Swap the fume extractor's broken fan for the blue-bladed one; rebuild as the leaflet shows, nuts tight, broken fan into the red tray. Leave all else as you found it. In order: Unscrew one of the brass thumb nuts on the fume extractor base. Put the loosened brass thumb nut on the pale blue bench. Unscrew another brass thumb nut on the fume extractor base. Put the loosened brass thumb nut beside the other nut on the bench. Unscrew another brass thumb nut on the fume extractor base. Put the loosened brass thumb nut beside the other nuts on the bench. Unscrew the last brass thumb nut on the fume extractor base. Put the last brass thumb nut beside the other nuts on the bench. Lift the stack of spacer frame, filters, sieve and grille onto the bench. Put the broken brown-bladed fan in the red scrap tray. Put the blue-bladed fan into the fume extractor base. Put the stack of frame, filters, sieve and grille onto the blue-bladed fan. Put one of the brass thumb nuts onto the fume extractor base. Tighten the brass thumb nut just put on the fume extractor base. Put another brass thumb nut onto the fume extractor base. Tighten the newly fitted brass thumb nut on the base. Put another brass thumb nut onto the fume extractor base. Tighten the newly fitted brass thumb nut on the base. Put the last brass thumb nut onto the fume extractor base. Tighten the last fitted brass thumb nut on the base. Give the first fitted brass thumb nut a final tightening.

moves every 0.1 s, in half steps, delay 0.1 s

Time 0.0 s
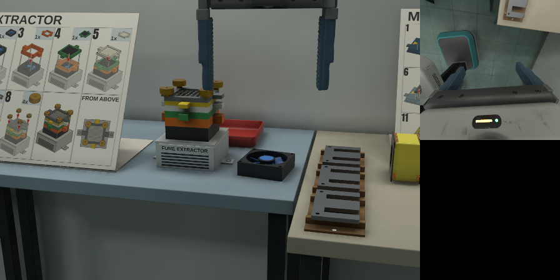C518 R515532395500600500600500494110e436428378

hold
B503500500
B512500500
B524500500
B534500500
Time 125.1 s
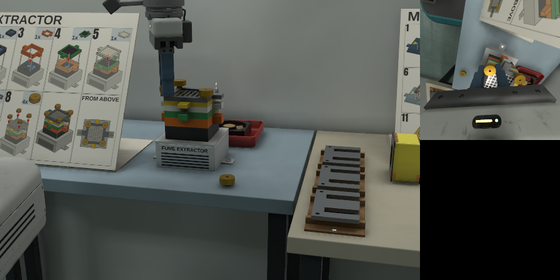C518 R482553488500600500492500600023e436431439

R498502499501610498510
R500502500500570500508
R500502500500528500500
R500502500
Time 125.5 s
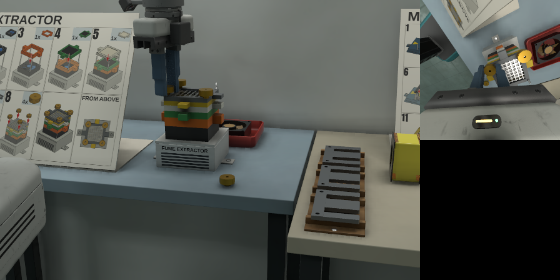C518 R482554488500600500560500580031e436431439

R498500499
R495498496
R495496491
R506496484
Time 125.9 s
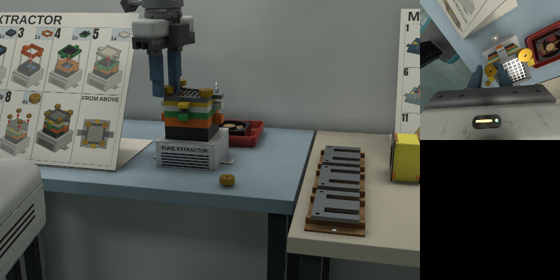C518 R482554488500600500561500580031e436431439

R516498474
R511500465
R495500462
R477500465499500502500
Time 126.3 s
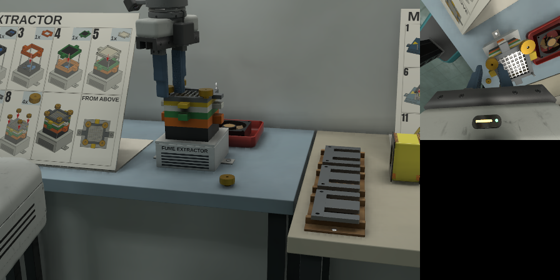C518 R484553484501600501561499579032e436430437

R465500476
R464500496
R463500513
R467500527
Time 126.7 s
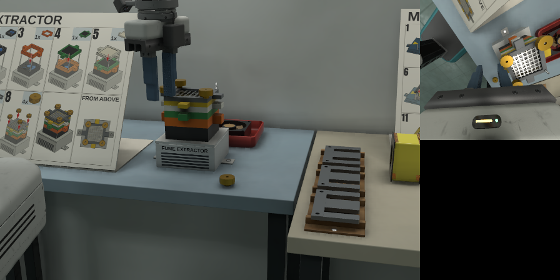C518 R479553479501600500561500579031e433429433

R474498531
R487500534
R505500538
R523500535
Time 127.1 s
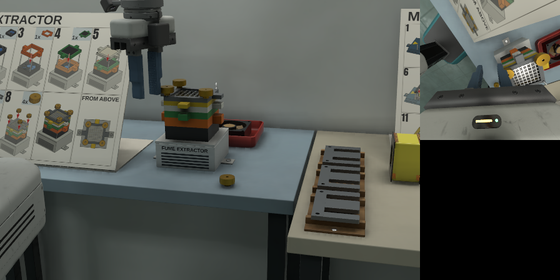C518 R473553484500600499561501579030e431429435

R533500525
R539498504
R541498485
R536498470
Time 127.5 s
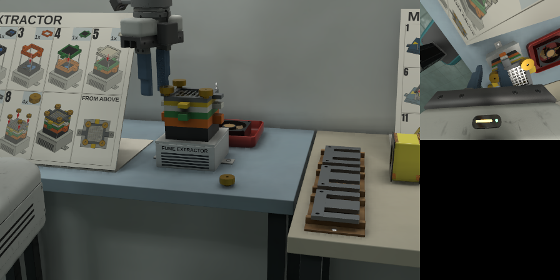C518 R479553489500600500560500580032e435431438

R527498468
R511500465
R495500462
R477500465
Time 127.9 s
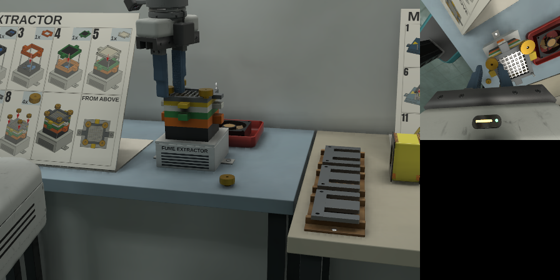C518 R484553485501600501561499579032e436430436

R465500476
R464500496
R463500513
R465500526
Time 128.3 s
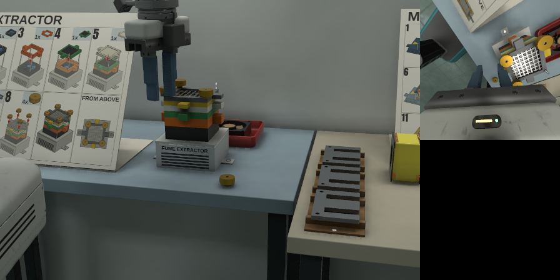C518 R479553479501600500561500579031e433429433

R473500532
R487500534
R506500536
R521500534
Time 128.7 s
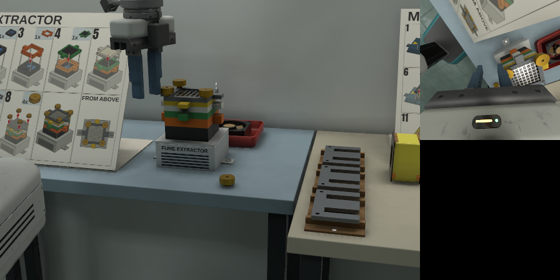C518 R473553484500600499561500579030e431429435

R532500524
R537500505
R543500486
R537498471
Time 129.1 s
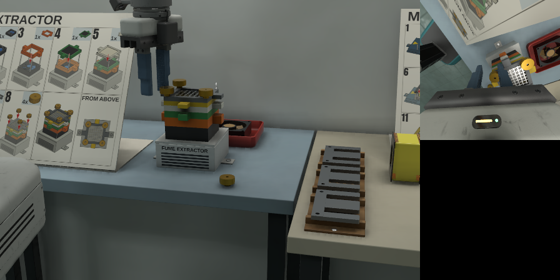C518 R478553490500600500560500580032e434431439

R527498468
R511498465
R494500461
R476500457
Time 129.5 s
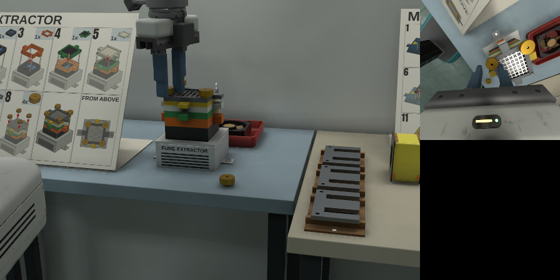C518 R484553485501600501561499579032e436430437

R466500463
R463498488
R463498510
R460500526
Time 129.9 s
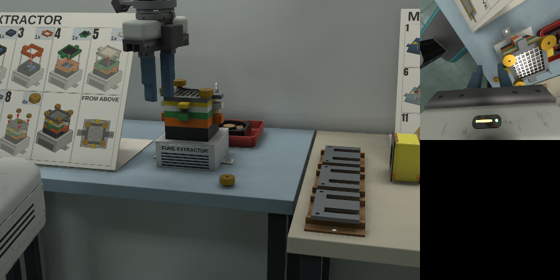C518 R478553478500600500561500579031e432428432

R466500534
R485500540
R507500545
R526500540
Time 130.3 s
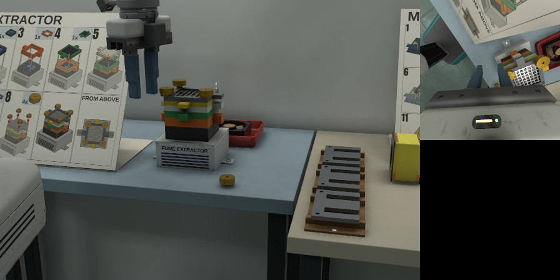C518 R472553485501600500561500579031e430429435

R537500528
R541500503
R540500487
R523500485
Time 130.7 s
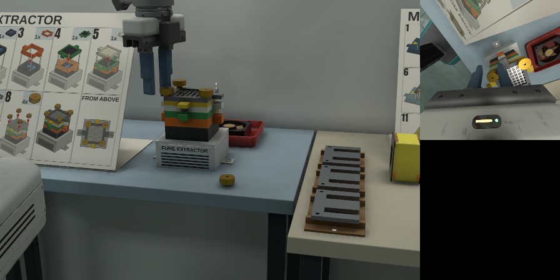C518 R479553490500600500561500579031e435431439

R508500494
hold
hold
R500500500500456500500
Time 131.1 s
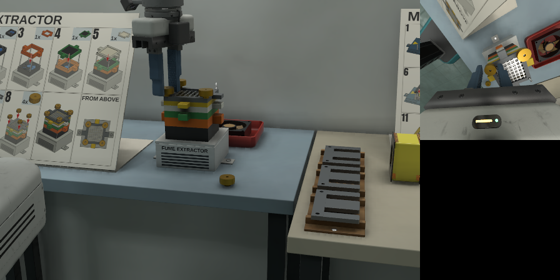C518 R482553488500600500561500579031e436431439

R500500500500410500500
R500500500500386500500
R500498500500392500500
R500498500500430500500
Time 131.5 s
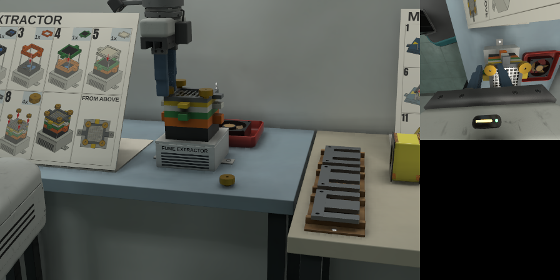C518 R482553488500600500504500600031e436431439

hold
hold
R500500500500500500468
hold
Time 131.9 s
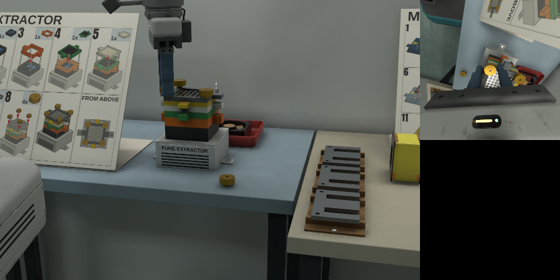C518 R482553488500600500484500599031e436431439

hold
hold
R500500500500508500500
R500500500500546500500
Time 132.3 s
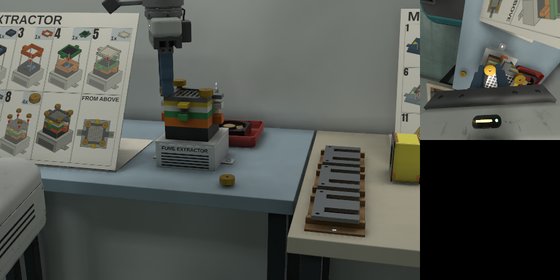C518 R482553488500600500483500599023e436431439

R500500500500588500500
R500500500500610500500
R501500498500614500500
R501500498500614500500
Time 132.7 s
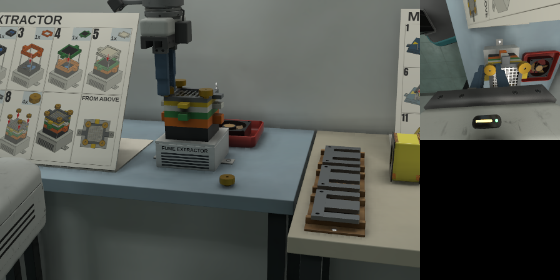C518 R482553488500600500543500590023e436431439

R501500498500614500500
R501500498501614498500
R501500498501614498500
R500500497501614498500
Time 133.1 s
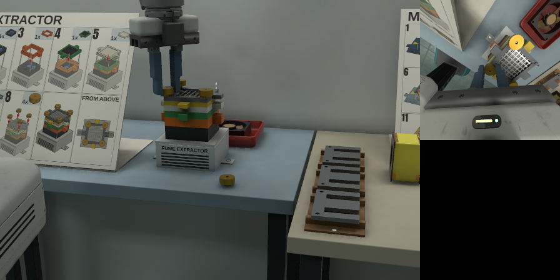C518 R482553488500600500592500540023e436431439

R500500497500614500500
R498500499500614500500
R498500499500616500500
R498500499500616500500
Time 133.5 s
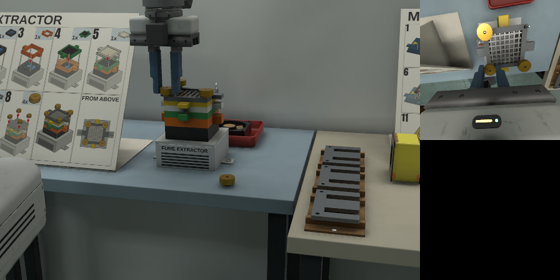C518 R482553488500600500592500461023e436431439

R498500499500616500500
R498500499500616500500
R498500499501616498500
R498500499501616498500
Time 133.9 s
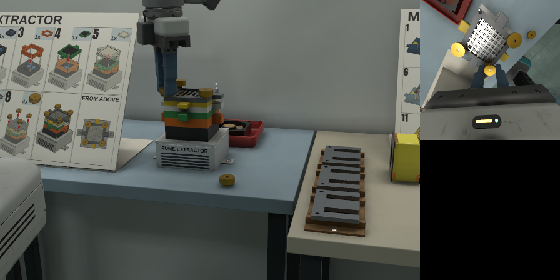C518 R482553488500600500535500406023e436431439

R498500499500616500500
R500500500502616501500
R500500500502610501500
R500500500500572500500
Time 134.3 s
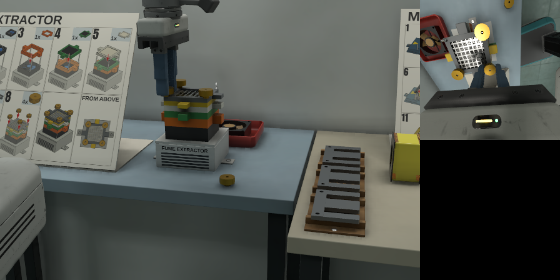C518 R482553488500600500456500410023e436431439

R501500498500530500500
hold
hold
R500500500500504500513
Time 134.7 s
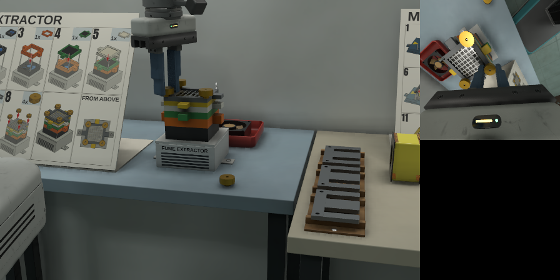C518 R482553488500600500431500428023e436431439

hold
hold
hold
hold
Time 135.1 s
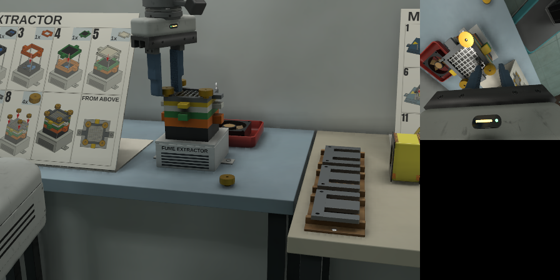C518 R482553488500600500430500429036e436431439

hold
R500490500500494500500
R501474498500484500500
R501464498500458500500
R504462495500426500500
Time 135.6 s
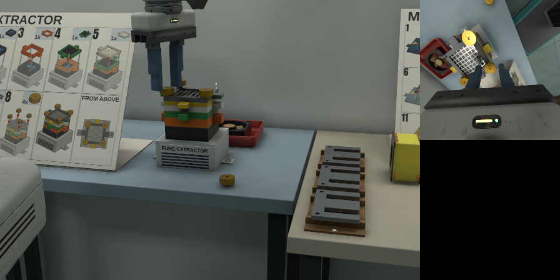C518 R482550488500600500436500423036e435431438

R508466491500406500500
R514474486500398500500
R523486475498396499500
R536504463498398499500
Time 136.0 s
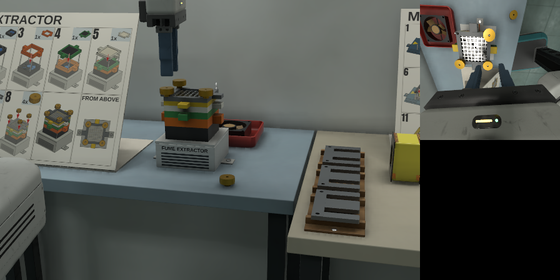C518 R484544486500600501497501400036e432429434

R550520450499402502500
R559534439499404502500
R564544436498408499500
R562550435498412499500
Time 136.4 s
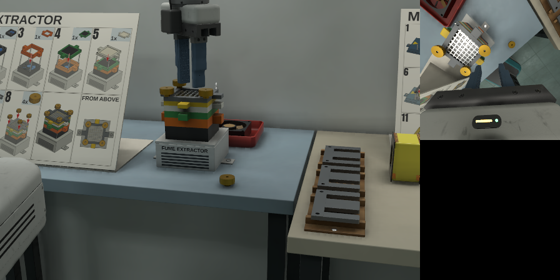C518 R496550474500600500568500427036e440430432

R556562440498420499500
R547576450500434500500
R534586466500450500500
R521590478498468499500
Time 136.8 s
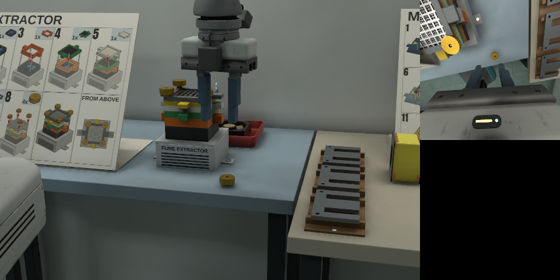C518 R506565463499600501594501467036e453436434

R510580488498484499500
R504560495
R500536500
R500514500501500498500
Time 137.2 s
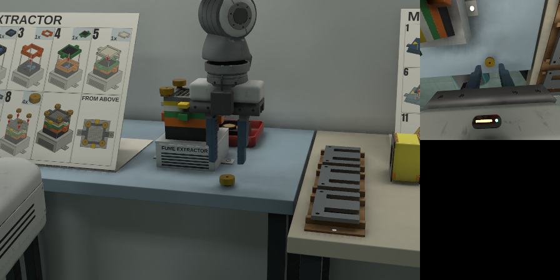C518 R507577462500600500596500473036e461442437

R500502500
hold
hold
R499516502
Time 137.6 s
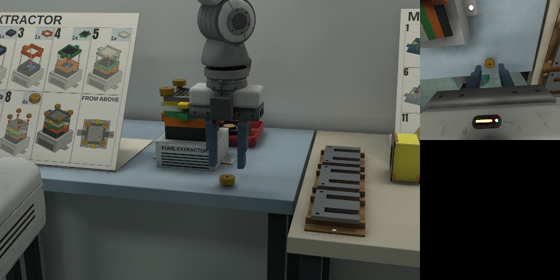C518 R507578462500600500596500474036e462442438

R500532500
R500540500
R502536501
R500520500
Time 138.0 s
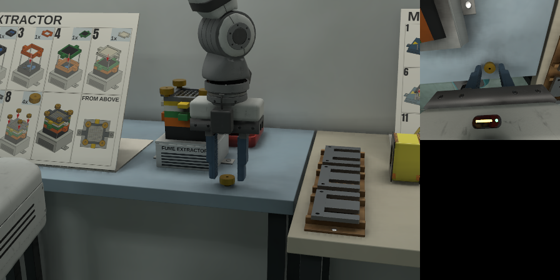C518 R507584462500600500596500474036e465445440

R500508500
hold
R500500500500500500464
hold
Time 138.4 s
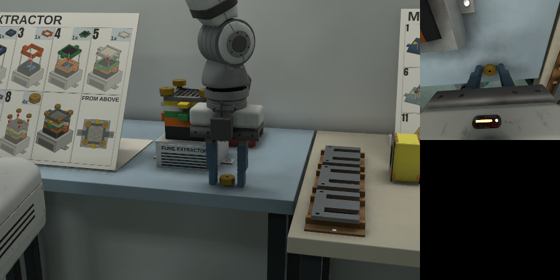C518 R507586462500600500596500474036e467447441

hold
hold
hold
hold
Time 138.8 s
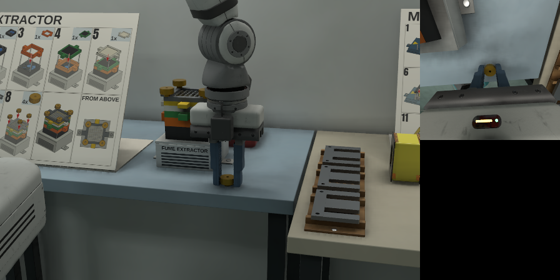C518 R508586462500600500596500474023e467447441

R500496500
R500482500
R500466500
R500460500
R498466499
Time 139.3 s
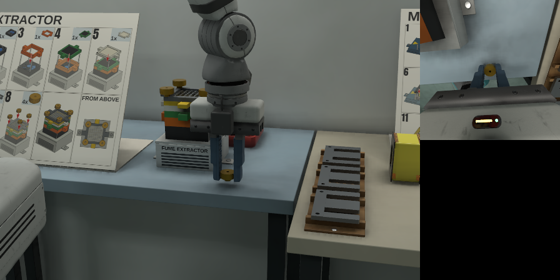C518 R508583462500600500596500474023e465445440

R500480500
R500492500
hold
hold
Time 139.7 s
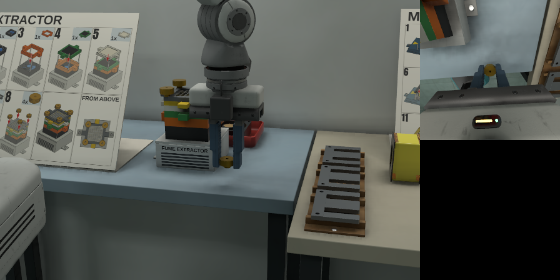C518 R507578462500600500596500474023e462442438

R500480500500482500500
R500456500500460500500
R499428502500434500500
R500412506498416499500
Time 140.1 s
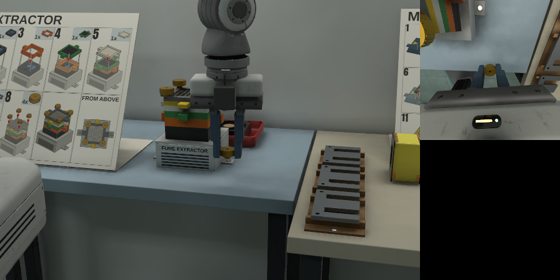C518 R507570462500600500600500499023e457439435

R499408517498404499500
R496416533499398502500
R495430553499394502500
R495444569499394502500
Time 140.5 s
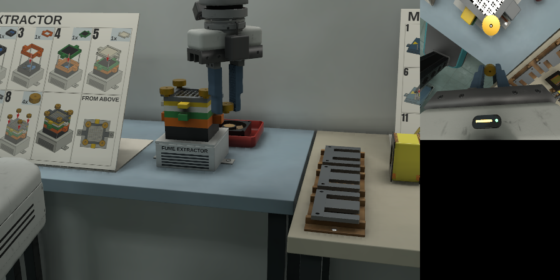C518 R507553468500600500576500565023e447433433

R492458584500398500500
R490468593500400500500
R489478598500402500500
R490484596502406501500
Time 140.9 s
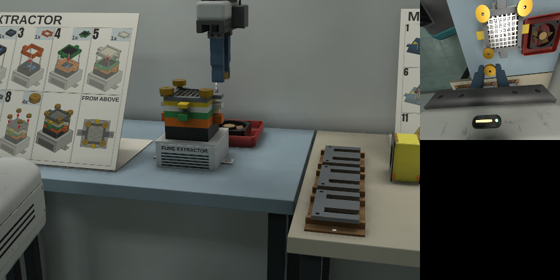C518 R505546484500600499522501598023e445434437

R493500583502408501500
R494516563500412500500
R496528536500436500500
R498530514502464501500
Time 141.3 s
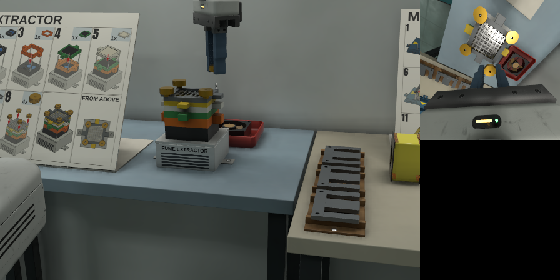C518 R504548500500600499456501590023e448438447

R499526502502486501500
R500518500
R500508500
hold
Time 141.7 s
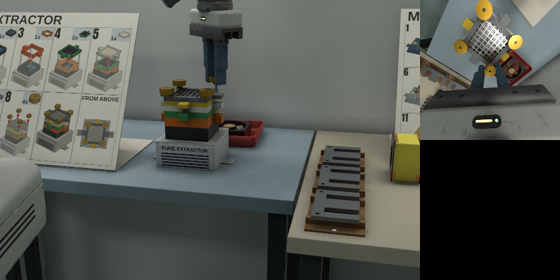C518 R504552501500600500450500587023e449440448

hold
hold
R500508500
R500514500500506500500
R500512500500544500500
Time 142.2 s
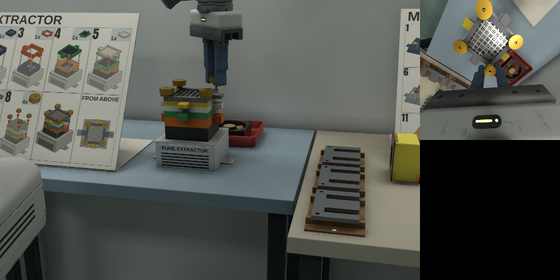C518 R504552501500600500450500587023e449440449

R500504500501588498500
R500504500500612500500
R500504500500616500500
R500504500500616500500
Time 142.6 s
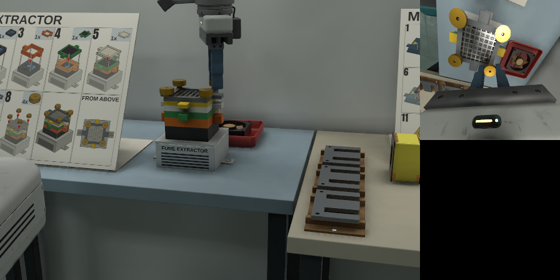C518 R504553501500600500499500600023e450440449

R500504500500610500510
R500504500500572500508
R500504500500530500500
hold
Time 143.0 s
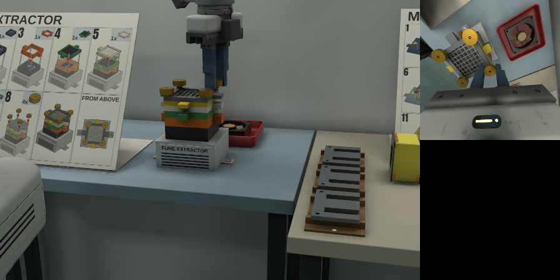C518 R504553501500600500564500577023e450440449

R500498500
R503496503
R505496509
R496498517
